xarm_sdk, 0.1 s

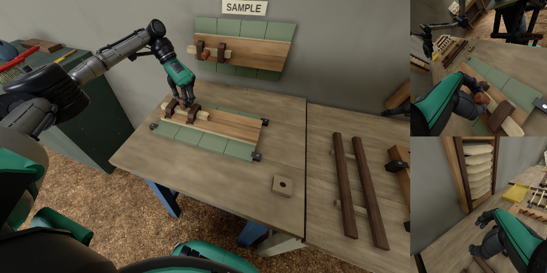R 640 -339 142, 58 27 -77, 42 -91 0, 48, tips 15 15 125, 24 78 125, 6 78 125, -10 40 66, -21 39 59. L 535 298 101, 0 1 -100, 35 94 1, 26, tips 16 -25 124, 24 -65 126, 6 -66 125, -10 -43 56, -22 -42 51. Base. Head 22 44. Camera 123 29 467, 59 27 -77, 37 -93 -4
right.set_servo_cartesian([639.8, -339.4, 141.6, 180.0, -39.9, 24.8])
right.set_gripper_position(425)
right.move_thumb(14.7, 15.2, 124.8)
right.move_index(24.0, 78.3, 125.3)
right.move_middle(6.1, 78.2, 125.2)
right.move_ring(-9.6, 39.9, 65.9)
right.move_little(-21.2, 38.9, 59.3)
left.set_servo_cartesian([535.2, 298.3, 100.9, 179.7, -0.3, 159.4])
left.set_gripper_position(227)
left.move_thumb(15.9, -25.2, 124.4)
left.move_index(24.3, -65.3, 125.7)
left.move_middle(6.0, -66.4, 125.0)
left.move_ring(-10.0, -43.2, 55.8)
left.move_little(-22.0, -41.8, 50.6)
base.move(0.0, 0.0, 0.0)
head.move(21.7, 44.1)

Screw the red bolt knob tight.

right.set_servo_cartesian([639.3, -338.6, 142.3, 179.9, -39.9, 24.8])
right.set_gripper_position(429)
right.move_index(24.0, 78.8, 125.3)
right.move_middle(5.8, 78.5, 125.1)
right.move_ring(-9.8, 40.1, 65.2)
right.move_little(-20.6, 38.8, 58.8)
left.set_servo_cartesian([534.6, 300.0, 100.4, 179.7, -0.3, 186.4])
left.set_gripper_position(257)
left.move_thumb(15.9, -23.2, 124.4)
left.move_index(24.3, -68.3, 125.7)
left.move_middle(6.0, -69.4, 125.0)
left.move_ring(-10.1, -43.4, 55.7)
left.move_little(-21.6, -41.8, 50.5)
base.move(-0.1, 0.1, 0.0)
